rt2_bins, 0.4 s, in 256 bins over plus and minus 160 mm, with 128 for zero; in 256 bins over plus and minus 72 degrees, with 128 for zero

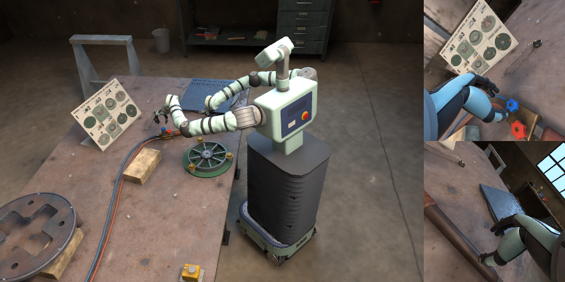R 514 135 100, 0 -1 -100, 91 -41 0, 50, tips 12 8 104, 20 70 106, 5 71 105. L 657 389 118, 1 0 -100, -79 -62 0, 38, tips 13 -14 104, 20 -64 106, 5 -64 105. Base. Camera -826 1068 1361, 61 -43 -67, -62 -78 -7

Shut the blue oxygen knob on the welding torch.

0 128 128 128 128 128 128 94 128 128 128 128 128 128 128 128 128 128 128 132 128 128 149 137 128 128 128 128 128 128 128 128 128 128 128 128
